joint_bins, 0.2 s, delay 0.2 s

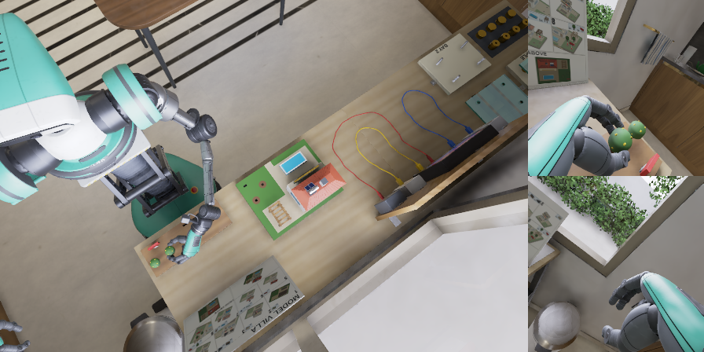R joints 51 110 -35 123 88 -51 28, 437 -401 359, 19 -1 -98, 98 0 19, 32, tips 15 23 124, 23 70 125, 7 71 125, -10 40 66, -22 39 59. L joints 16 26 -30 96 83 -52 8, 426 -17 81, -36 -78 -50, -91 42 0, 29, tips 15 -23 124, 24 -67 125, 6 -68 125, -10 -41 57, -22 -41 52. Torso joints 321. Base. Camera 639 253 1261, -21 15 -97, 58 82 1

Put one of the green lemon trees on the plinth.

128 128 128 128 128 128 128 85 128 128 128 128 128 128 128 128 128 128 128 128 128 128 128 102 145 150 149 123 146 147 38 128 128 128 128 128 128 128 128 128 127 127 128 128 127 127 128 128 128 128
